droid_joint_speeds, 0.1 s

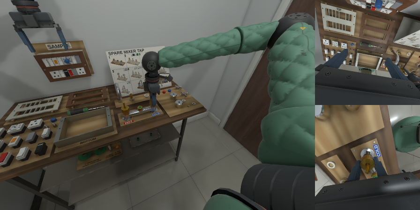R joints 121 52 -119 126 103 -76 166, 615 -210 920, 0 0 -100, -99 14 0, 37. L joints 122 36 -104 86 -65 98 -132, 828 185 1176, 0 0 -100, 0 -100 0, 110. Torso joints 522. Base. Head -23 38. Camera 142 -35 1293, 72 -31 -62, -39 -92 0

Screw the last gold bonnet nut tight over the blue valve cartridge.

[0.00, 0.00, 0.00, 0.00, 0.00, 0.00, 0.02, 0.57, 0.00, 0.00, 0.00, 0.00, 0.00, 0.00, 0.00, 0.00, 0.000, 0.000, 0.000, 0.00, 0.00, 0.00]
